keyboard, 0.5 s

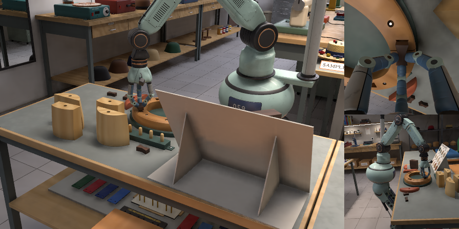R -113 515 1309, 1 100 -1, -94 1 34, 12, tips 0 -14 146, 12 8 146, -12 7 145. Base. Camera 591, 1 39 92, 100 -2 0

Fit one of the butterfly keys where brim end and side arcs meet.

> f9 x12
